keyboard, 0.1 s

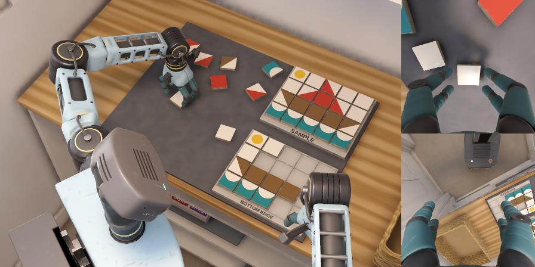R 186 1174 508, 0 100 0, -50 0 87, 112, tips 19 -66 131, 19 66 131, -19 66 131, -19 -66 131. L -118 1465 1122, 0 100 0, 74 0 -67, 53, tips 18 35 130, 19 -35 131, -19 -35 131, -19 35 131. Base. Camera 1509, -3 83 55, 100 4 0

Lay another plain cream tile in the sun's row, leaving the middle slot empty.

L> d1 f6
